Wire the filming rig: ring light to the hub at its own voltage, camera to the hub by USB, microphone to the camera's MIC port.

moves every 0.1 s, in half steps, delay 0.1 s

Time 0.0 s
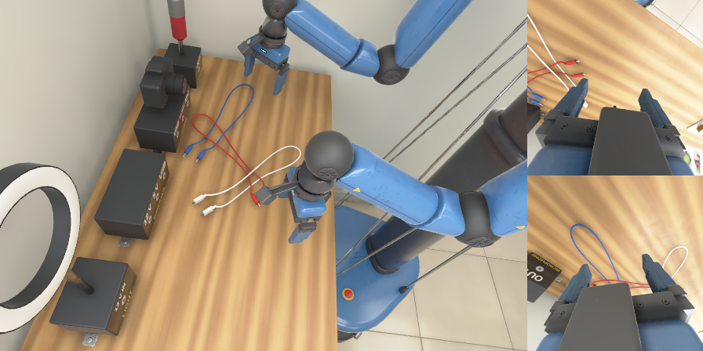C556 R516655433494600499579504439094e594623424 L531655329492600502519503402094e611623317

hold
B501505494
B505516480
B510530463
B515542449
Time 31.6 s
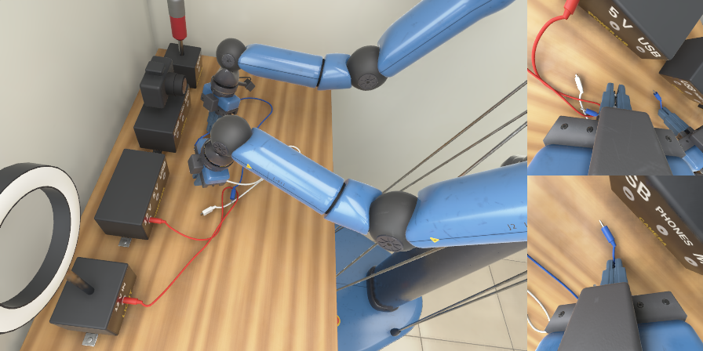C556 R485679409480596479428500569003e574614405 L481667362465590526473464589008e571616308

R535502540500510500500 L531484577558506518500
R533504537500508500500 L527486571554506515500
R529506532 L524486560549504512500
R520506520500502500500 L517488539534502510500
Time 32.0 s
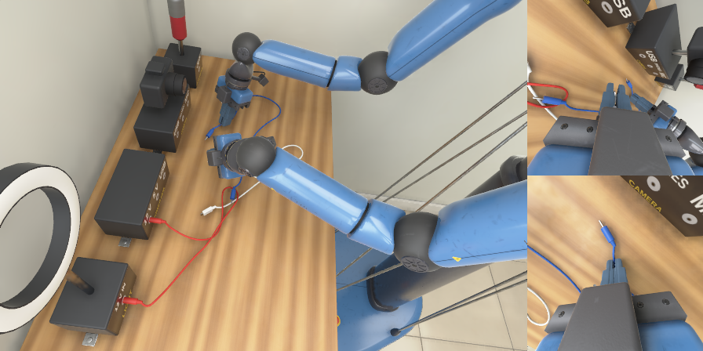C556 R492680416478596480432500573003e581617407 L487663377458569559482430569008e581620303

R511504511 L509494520518500506500
L504498507509500502500
L501500502
hold
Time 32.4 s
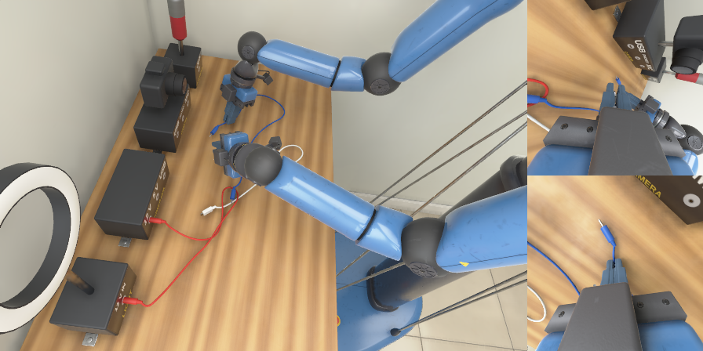C556 R493681418478596480432500574003e582618407 L488663380456562565484423562008e583621302

hold
hold
hold
hold
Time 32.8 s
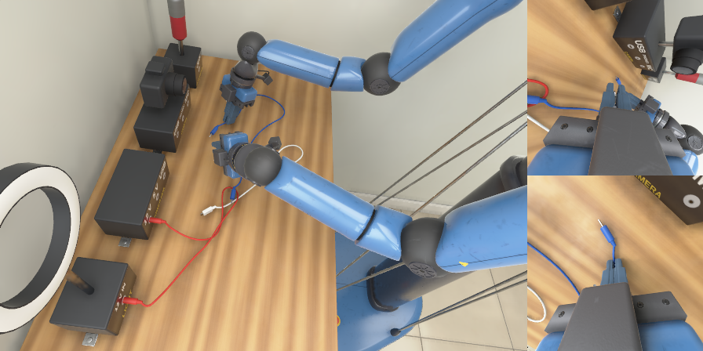C556 R493681418478596480432500574003e582618407 L488663380457562565484423562008e583621302

R499498498 L502498501
hold
L500500500
L500500500
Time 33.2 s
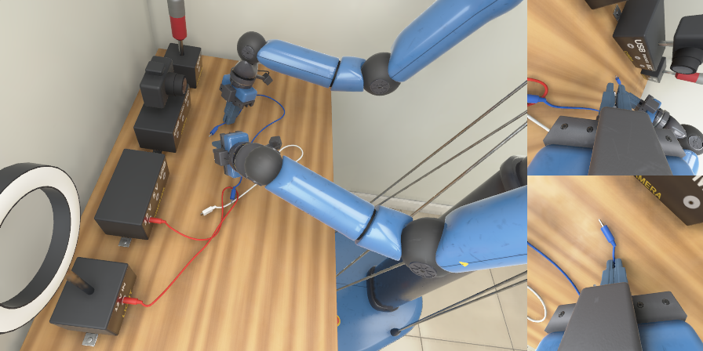C556 R493681418478596480432500574003e582618407 L488663380457562565484423562008e583621302

hold
R502500499500500500521
hold
hold
hold
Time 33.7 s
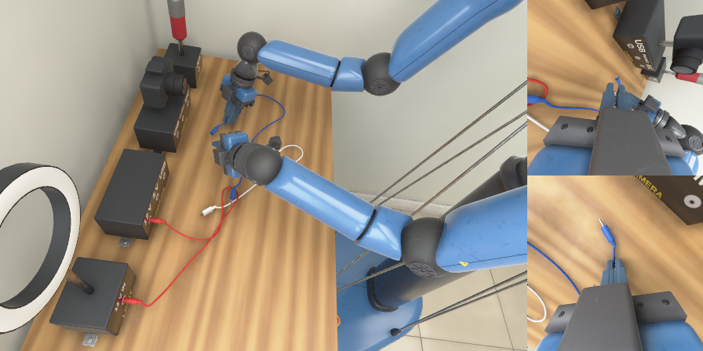C556 R493681418478596480432500574003e582618407 L488663380457562565484423562008e583621302

hold
hold
hold
hold
R500492500
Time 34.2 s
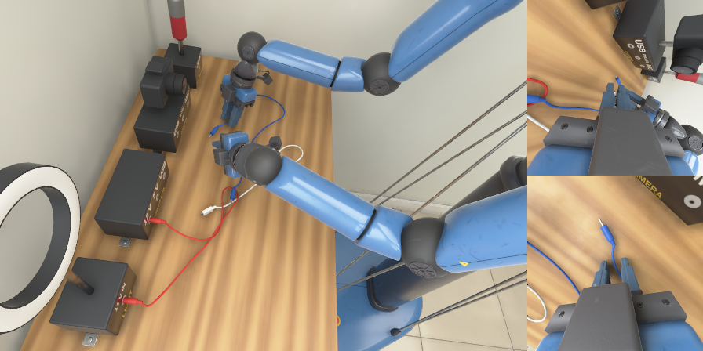C556 R493681418478596480432500574024e582618407 L488663380457562565484423562008e583621302

R500480500
R502460491495504497500
R507436473487512491500
R511432456475520484500
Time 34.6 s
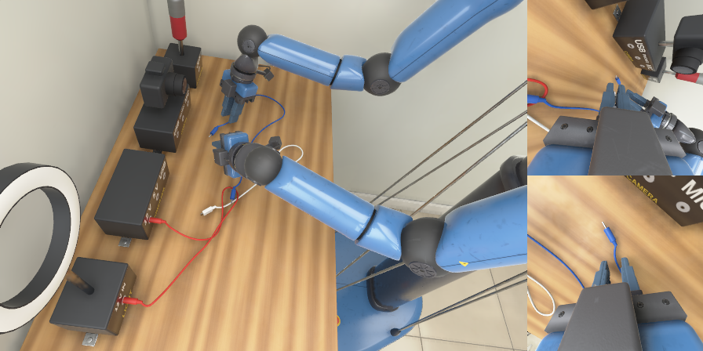C556 R494672415480595477436505577024e582618406 L488663380457562565484423562008e583621302

R515448438466528480500
R514462428459532478500
R514470426456534481500
R511472431457534485500
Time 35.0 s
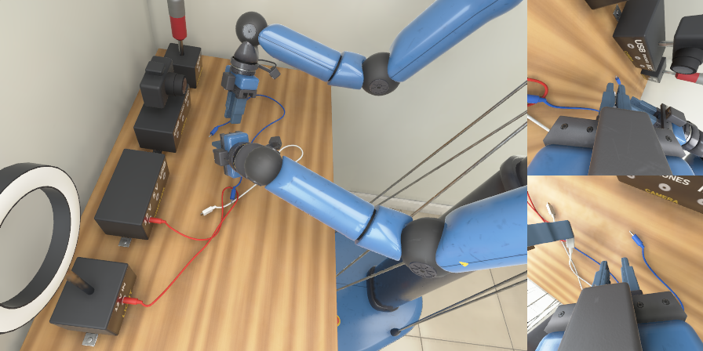C556 R497663401485588454458536583024e582618406 L488663380457562565484423562008e583621302

R511474433457532487500
R506480436463526491500
R501494442471520493500
R497508451481514497500
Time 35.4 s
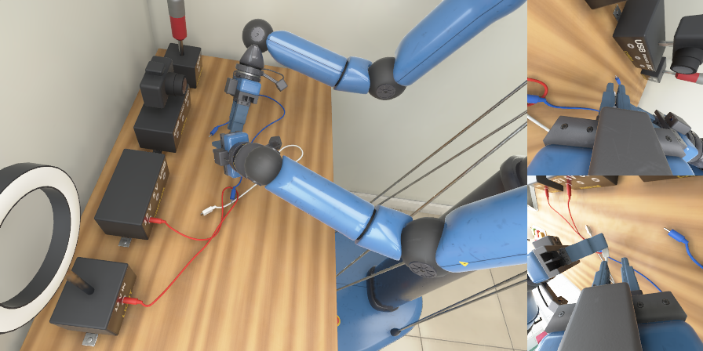C556 R498659387481574436478561576024e587619404 L488663380457562565484423562008e583621302

R495518464489508499500
R495520474
R495516483
R497510490
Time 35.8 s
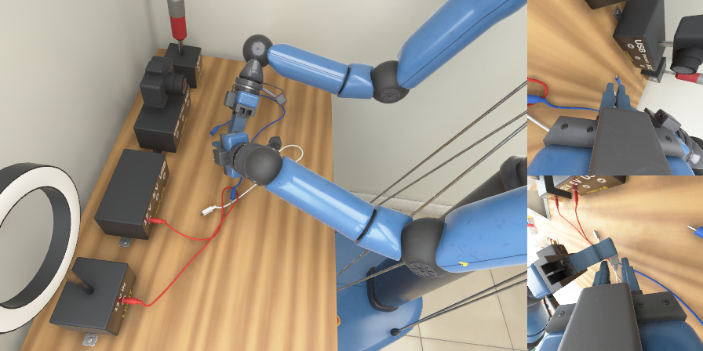C556 R497663380479571433481564574024e588620403 L488663380457562565484423562008e583621302

R499504496
R499500498
hold
hold
R500500500500500500476
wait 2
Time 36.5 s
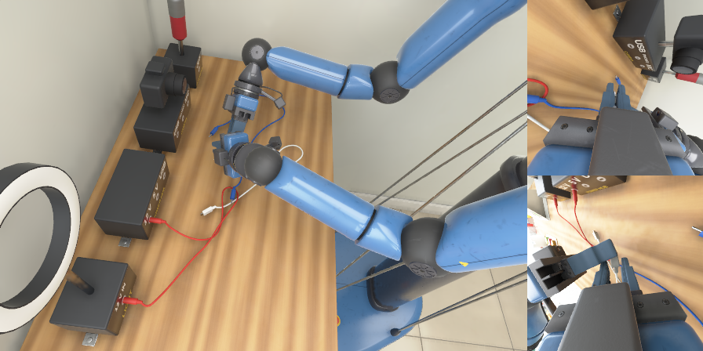C556 R497663380479571433481564574024e587620403 L488663380457562565484423562008e583621302

hold
hold
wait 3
L500500500500500500520
hold
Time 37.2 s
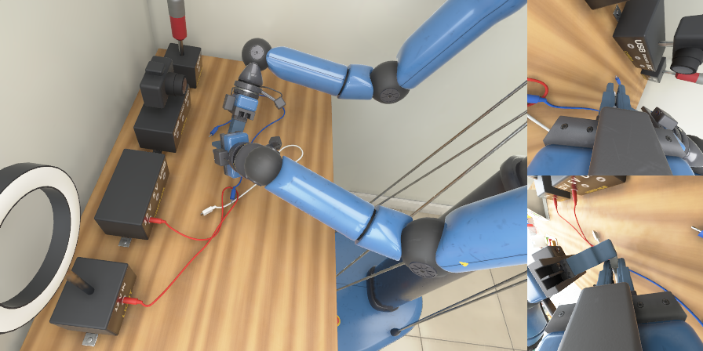C556 R497664380479571433481564574013e587620403 L488663380457562565484423562008e583621302

hold
hold
hold
hold
L503494495
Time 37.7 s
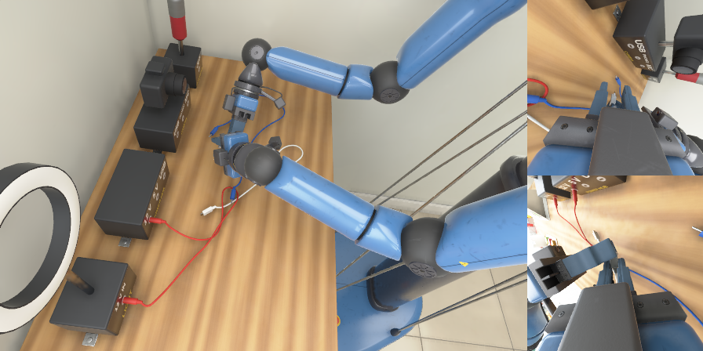C556 R497664380479571433481564574013e587620403 L488663380457562565484423562028e583621302

L509486487
L516474467
L521460439496498499500
R497500505504502501500 L511460416488492495500
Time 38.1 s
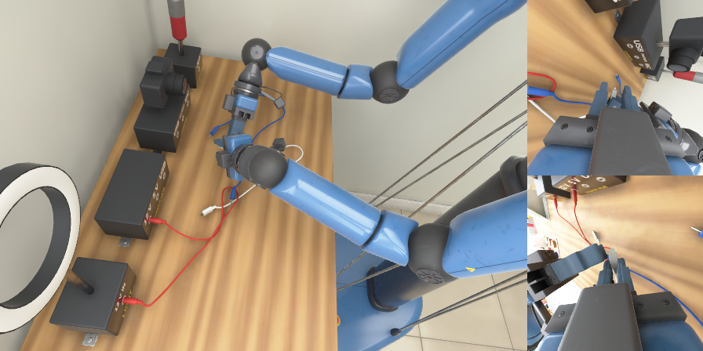C556 R497664380479571433481564574013e587620403 L491657372456563564483424563028e588622298

R491502515509506502500 L488480402479484489500
R480508534519514503500 L471504400469478483500
R468514560535524505500 L460522405461472479500
R460516577543528505500 L458536420460468473500
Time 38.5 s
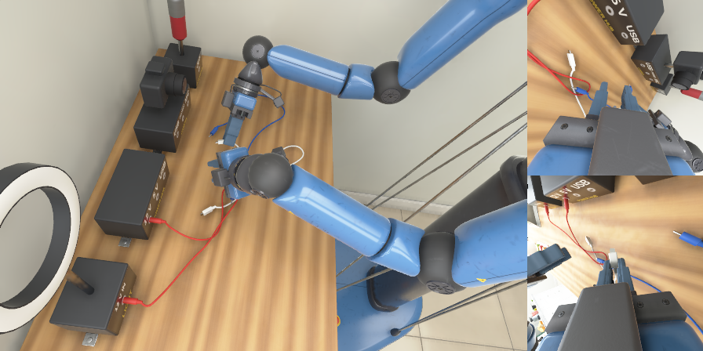C556 R493665387471580447488552585013e588620402 L487657351456579542465442574028e586622297

R459514581545530505500 L462546442461468471500
R462510574542528503500 L474540465469474475500
R470508560535522501500 L487524483481484484500
R482504542525516500500 L494512491492492492500
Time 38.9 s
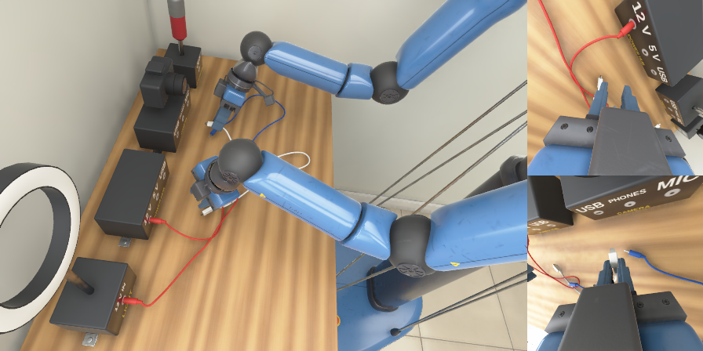C556 R485668403462590480505524597013e586619402 L481665342466593516443466575028e574618302

R492502523515510500500
R496500509
R499500502502502499500 L502498499498500501500
hold
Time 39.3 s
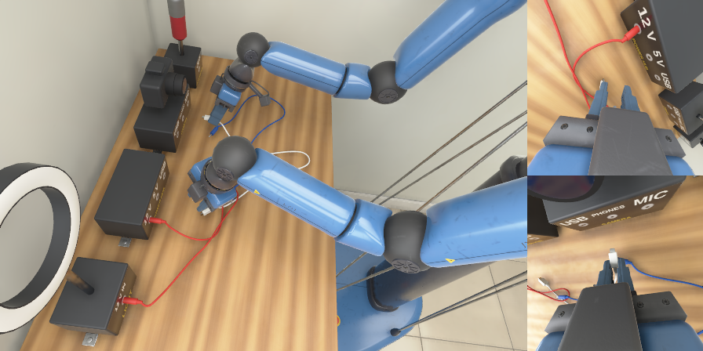C556 R483668406461591488510517598013e585619402 L480665342467593514442468575028e573618303

L501500502500500500500
hold
L500500500
hold
hold
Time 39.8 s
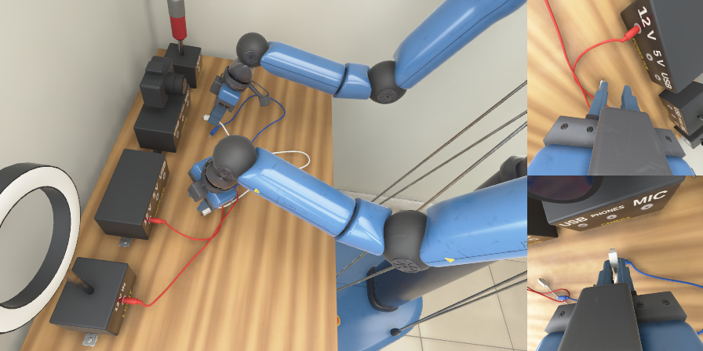C556 R483668406461591488510517598013e585619402 L480665342467593514442468575028e573618303

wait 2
R496500493504500499500
R492504484510500499500
R479510468518500499500
R470516456524498498500
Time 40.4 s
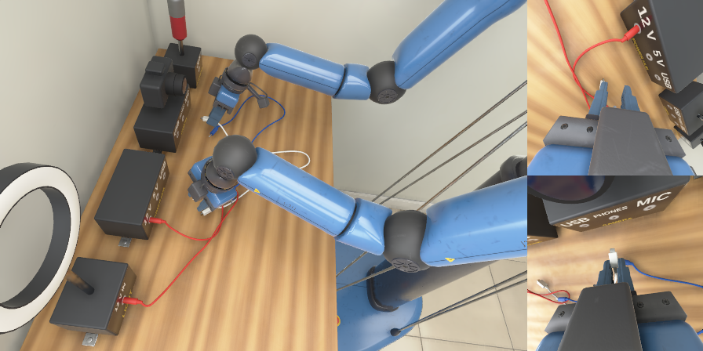C556 R482669404462592493510512599013e583618400 L480665342467593514442468575028e573618303

R465518453520498497500
R463518460510500499500
R464512474
R468506488
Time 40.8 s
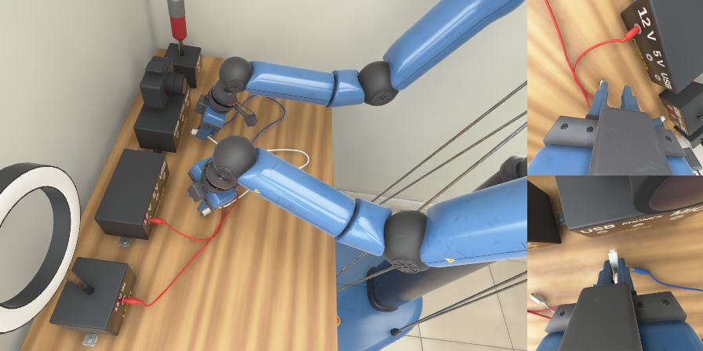C556 R474673395463593503510500600013e574615395 L480665342467593514442468575028e573618303

R474502496
R480500501
R482498503
R484500502
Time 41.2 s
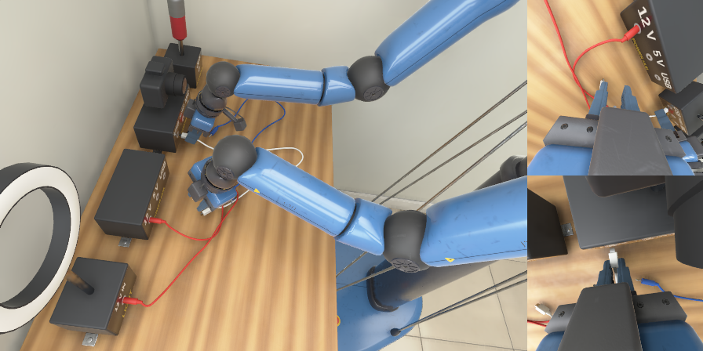C556 R468674394463593503510500600013e569612395 L480665342467593514442468575028e573618303

R480498501501500504500
R474498503502500506500
R470496504
R470496504500500506500
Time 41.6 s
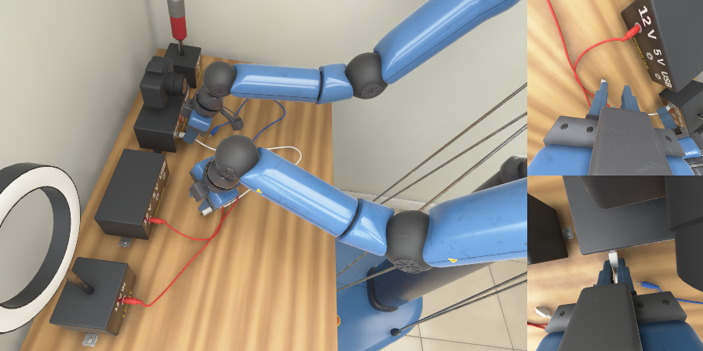C556 R467674394463593504510500600013e567610395 L481665342467593514442468575028e573618303

R472496503
hold
hold
R482498501
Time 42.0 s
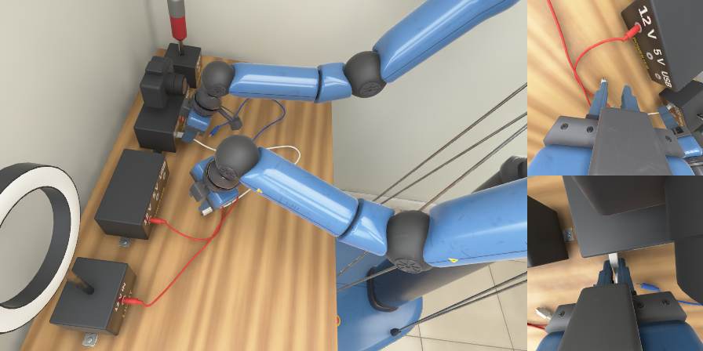C556 R467674394463593503509500600013e567610395 L481665342467593514442468575028e573618303

R490498501501500504500
R498498499501500502500
R502498499500500500500
R504498499
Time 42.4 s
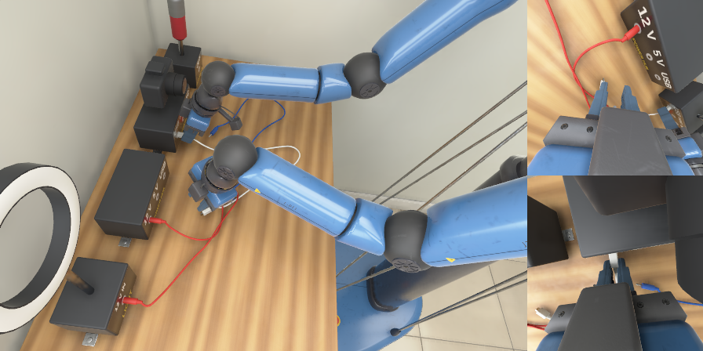C556 R467674394463593504509500600013e568611395 L480665342467593514442468575028e573618303

hold
hold
R504498499500500500511 L505498503500510500496
L508500508498526499500
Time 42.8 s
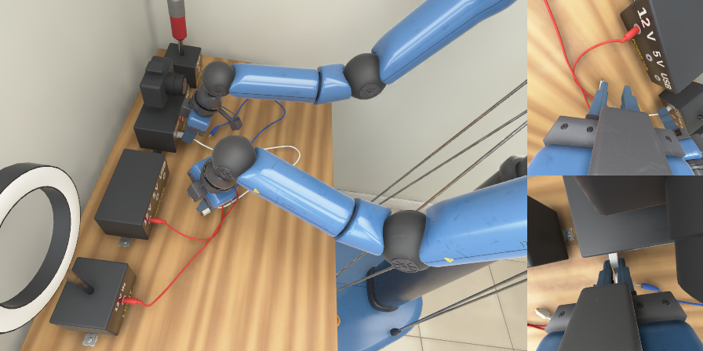C556 R467674394463593504509500600013e568611395 L480665342467593515444468576028e573618303

R504498499 L517500516491550498500
L525500522489570499500
L529500525487580499500
R502498499 L528502526488584501500
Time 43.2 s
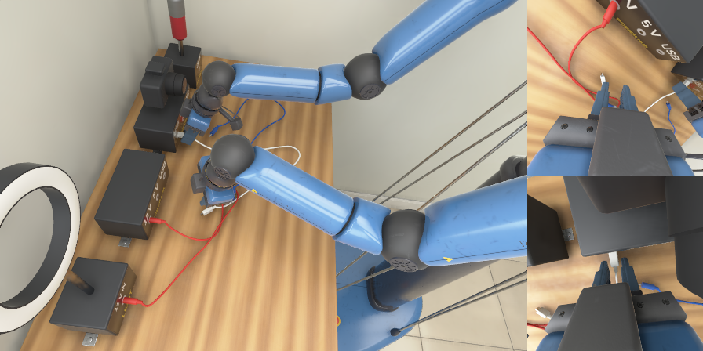C556 R467674394463593504510500600024e568611395 L485666347477595521485476596024e572617303

R506486498 L526502526488586503500
R516470498498502501500 L526504526489586505500
R537446490492508502500 L528504526489586507500
R563432479484516502500 L527504524492586508500
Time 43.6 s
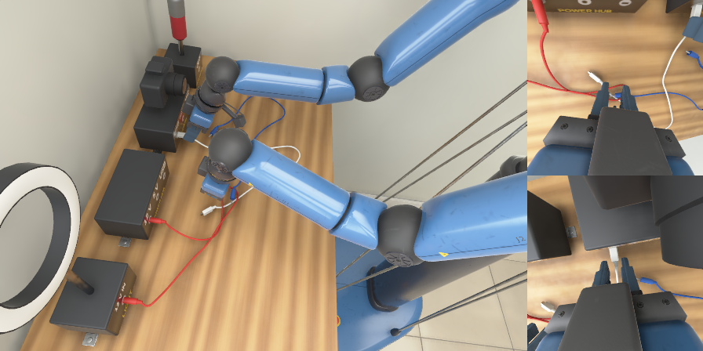C556 R471667393462593502512503599024e573614395 L491667352488596524548485586024e570616305

R584444465474526505500 L527506524492586510500
R596466456465536509500 L527508524495586512500
R599476453460540515500 L525512524497584513500
R599476451461542517500 L523516523499580513500
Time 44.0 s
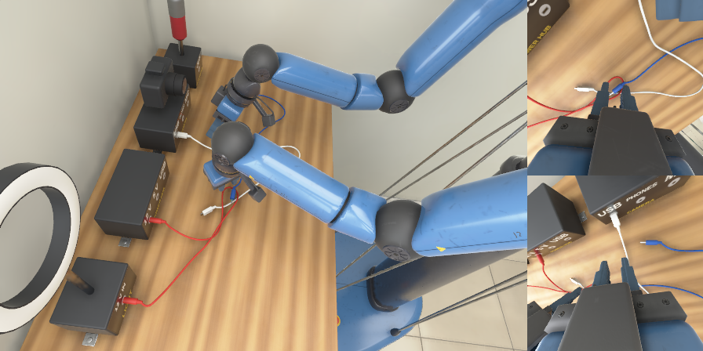C556 R491658385455589491534527590024e595622396 L496669358496597525592494540024e570616307

R597476452463542518500 L520516520501566510500
R595476454464542522500 L516514514500552508500
R589476460467538523500 L510512508502532506500
R578478465473534522500 L505506503501516502500
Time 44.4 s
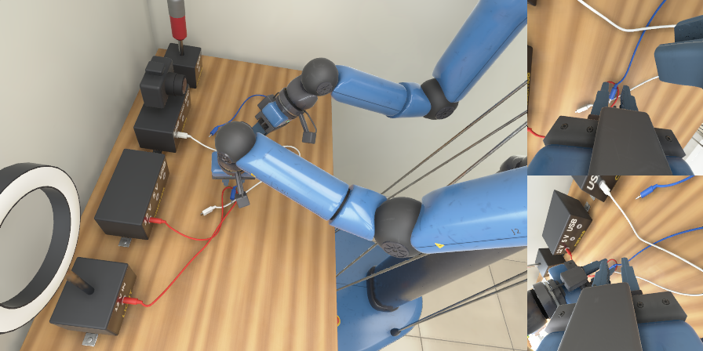C556 R511652375438577486552554566024e624624399 L500672361500597526600500501024e570616308

R554484475481522515500 L502502501
R527492487490512509500
R509498494 L498500501500500500500
R501500498498500501500
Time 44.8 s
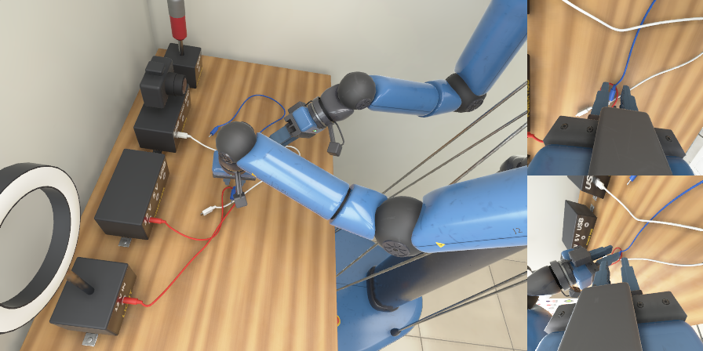C556 R519650372431571487555564554024e635622403 L500672361501597526600500498024e570615308

hold
R500500500
hold
L502500499
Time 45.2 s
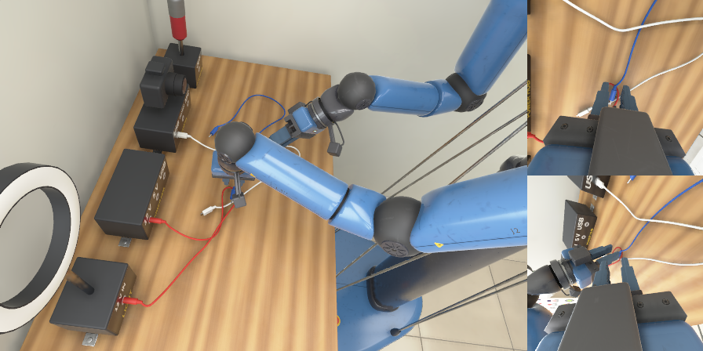C556 R519650372431571486555564554024e635622403 L500672361501597526600500498024e570615308

L499500498500498500500
R492502500500490500500 L495498497500488500500
R484502500500478500500 L492496494500476500500
R472500503500460500500 L486496487500460500500
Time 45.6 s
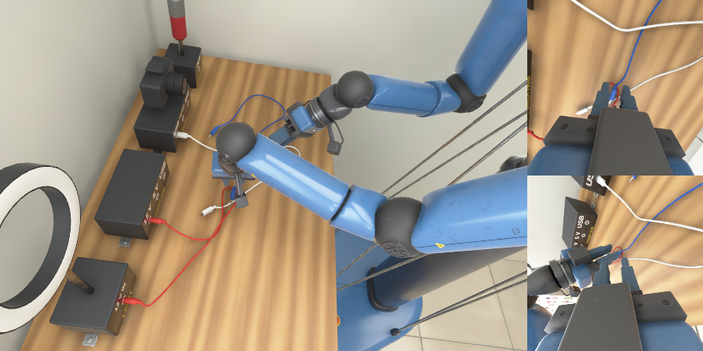C556 R517651372432571481550564558024e634622401 L499672361498597526600500507024e571616308

R462500504500446500500 L481492482500446500500
R456500505500436500500 L478492479500436500500
R450500507502424499500 L475492478500424500500
R448498508500420500500 L472492474500416500500
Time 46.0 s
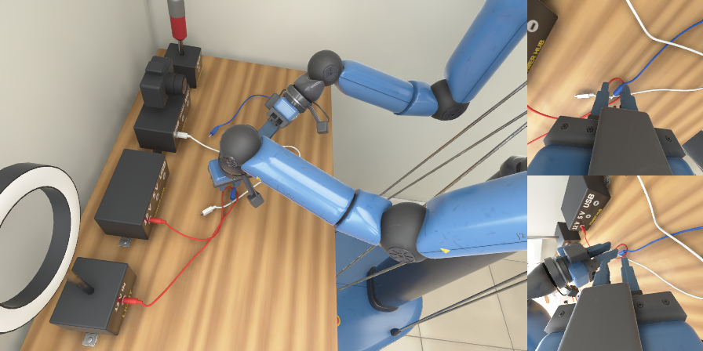C556 R508651373449571452518564575024e616624397 L495670356487597522585500553024e573617306

R453498508500424500500 L470490473500416500500
R465498509501438502500 L474492472500416500500
R479498506501460502500 L476494471500414500500
R492498502500482500500 L478496471500414500500
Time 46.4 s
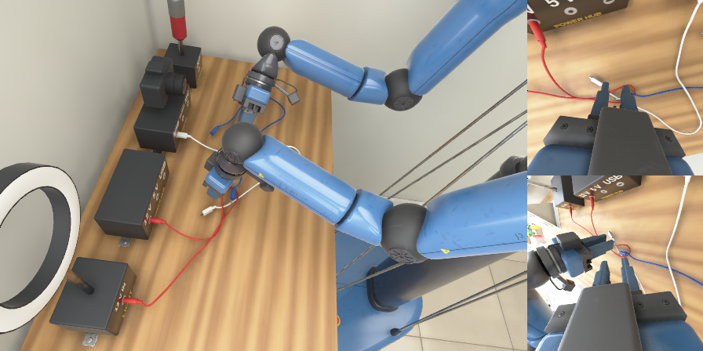C556 R499651375475570433483564575024e593621401 L488669350476597510536500593024e573617306

L478496471498416501500
L480502470498416501500
R500500500500500500500 L480508472500416500500
L481512474500424500500
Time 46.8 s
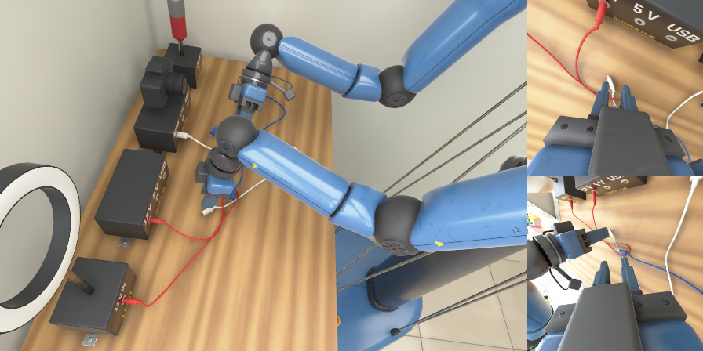C556 R500650375477570433481564574024e591621401 L484670343475597493473500596024e568614309

L484514479500438500500
L490514484500456500500
L496508491500476500500
L499502496500488500500
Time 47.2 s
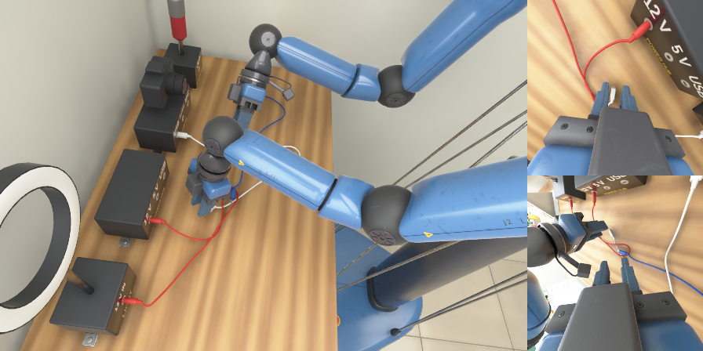C556 R499651375477570433481565574024e591621401 L481672340479597485442500581024e564612311

hold
hold
hold
hold
hold
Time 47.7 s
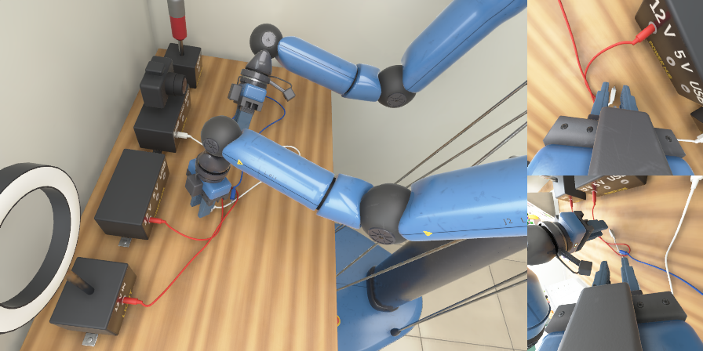C556 R499651375477570433481565574024e591621401 L481672340480597484440500580024e563611312

L502508499
L502516499
L500526500
L498530501
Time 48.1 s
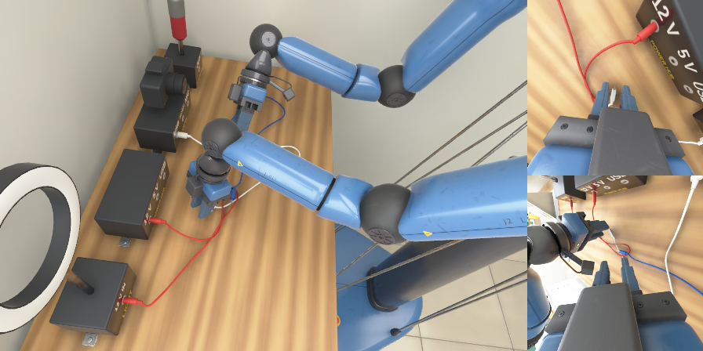C556 R499651375477570433481564574024e591621401 L481675340480597484440500580024e563611312

L500528500
L500522500
L500514500501500502500
hold
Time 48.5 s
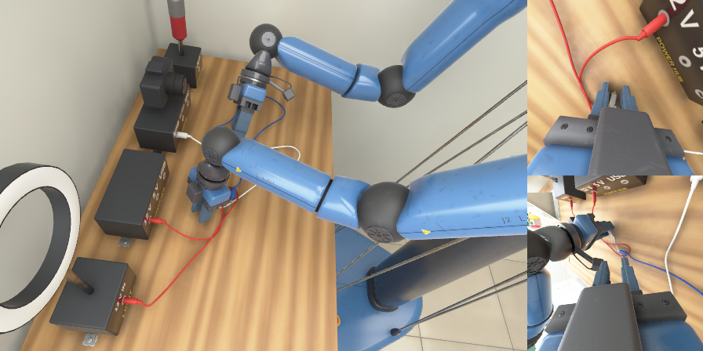C556 R499651375477570433481565574024e591621401 L481681340480597484440500580024e563611312

hold
L500500500
hold
hold
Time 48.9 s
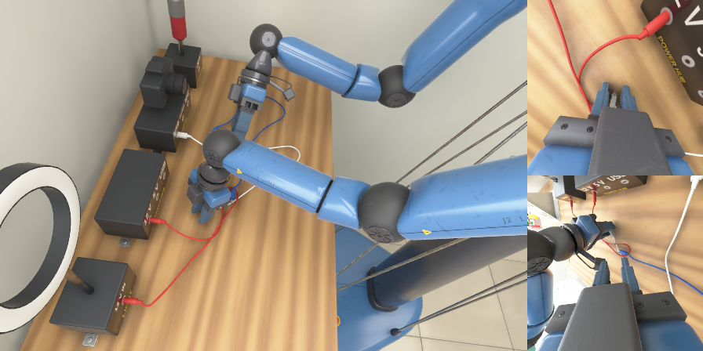C556 R499651375477570433481565574024e591621401 L481681340479597484440500580024e563611312

L500500500500500500476
hold
hold
hold
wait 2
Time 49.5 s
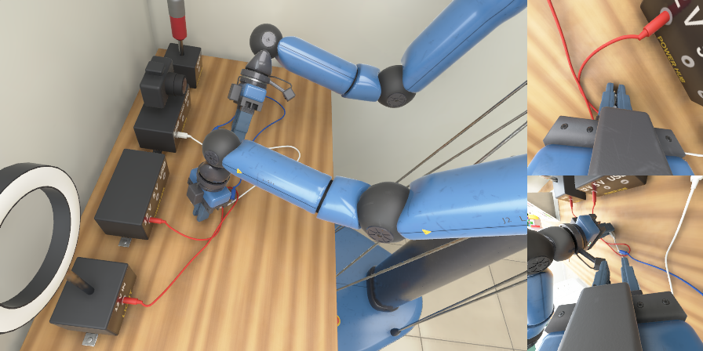C556 R499651375477570433481565574024e591621401 L481681340479597484440500580008e563611312

hold
hold
L490488501
L478476504502502501500
L469464514520510511500
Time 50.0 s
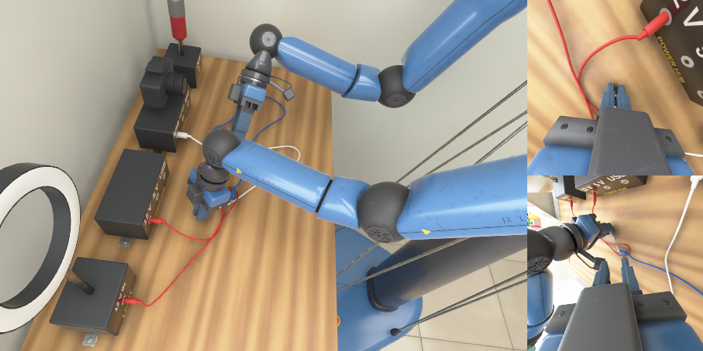C556 R499651375477570433481565574024e591621401 L479679340479597485440500580008e561610312

R499500498 L469456525535520524500
R493504489 L481460530547524529500
R484508477 L493468529551526530500
R469518461 L499474529553526527500
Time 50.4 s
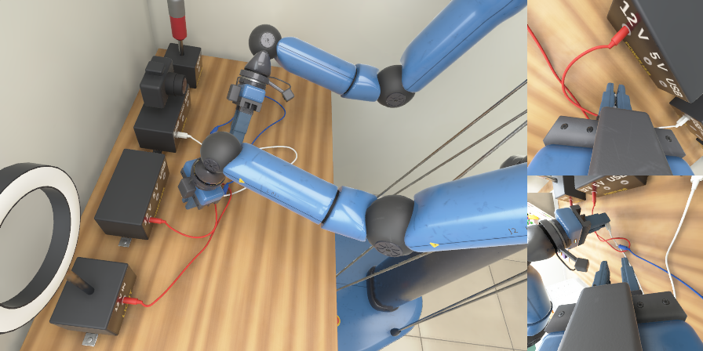C556 R498651373477570433481565574024e590620401 L474671346463592515455468583008e571617304

R455528448 L504476530554524523500
R453532448 L505478528551524520500
R461532454 L504480524545520515500
R473528460 L504484515532514510500
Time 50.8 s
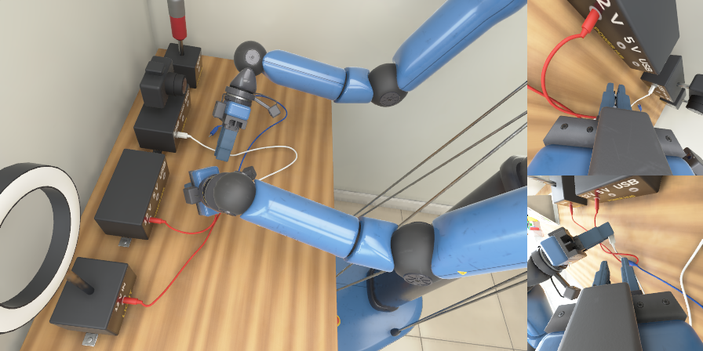C556 R489657363477570433481565574024e582618398 L475666352456571555478432570008e578620297

R481524466 L504490509518508506500
R488524472
R492522477
R494516485 L500500500502500499500
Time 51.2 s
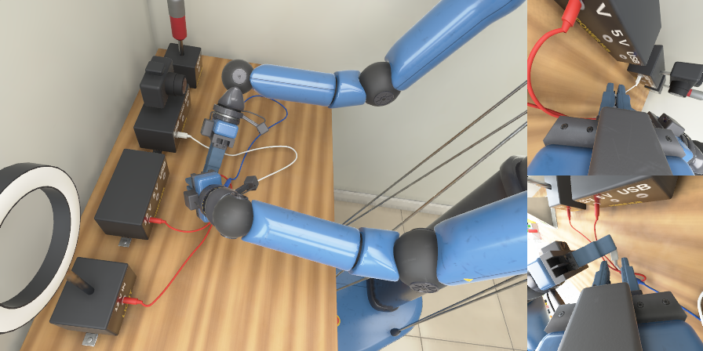C556 R485663356477570433481565574024e578616396 L475665353456562565484424563008e579620296

R495512489 L500500500
R498508492 L500498500500500500500
hold
hold
